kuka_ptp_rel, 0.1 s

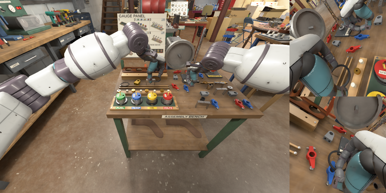R joints 122 59 -88 110 55 -70 62, 801 -278 53, 0 -1 -100, 100 -10 0, 0, tips 24 48 134, 28 66 136, 9 53 80. L joints 112 29 -66 103 65 -74 24, 777 -60 117, 2 -1 -100, -71 71 -2, 37, tips 21 -18 153, 21 -95 154, 9 -55 80. Torso joints 274. Base. Head 0 43. Camera 263 0 448, 73 0 -68, 0 -100 0

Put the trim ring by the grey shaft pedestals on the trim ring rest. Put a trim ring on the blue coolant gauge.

R: PTP_REL {A1 -0.22, A2 -0.62, A3 0.28, A4 -0.85, A5 2.38, A6 2.53, A7 -5.86}
L: PTP_REL {A1 -0.66, A2 2.47, A3 0.61, A4 2.90, A5 0.37, A6 -0.41, A7 0.37}
L: GRIP(21.8)
